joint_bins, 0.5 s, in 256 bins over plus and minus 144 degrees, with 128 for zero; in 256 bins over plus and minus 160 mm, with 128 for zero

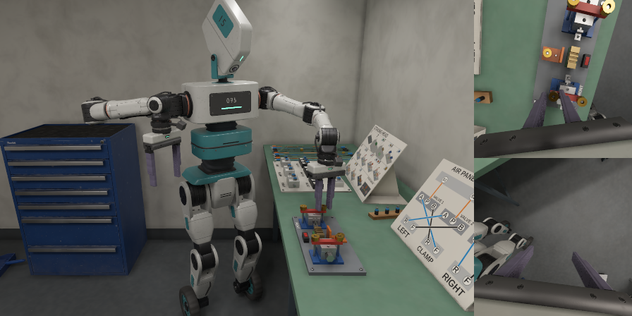R joints 94 83 -85 123 -84 98 15, 345 -369 209, 0 0 -100, 44 -90 0, 100. L joints 82 12 -87 48 -96 85 -155, 609 130 88, 0 0 -100, -18 -98 0, 33. Torso joints 394. Base. Camera 1406 -656 602, -84 45 -29, 48 88 -2

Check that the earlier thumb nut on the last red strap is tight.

128 128 128 128 128 128 128 200 131 128 129 131 129 132 147 65 128 128 128 128
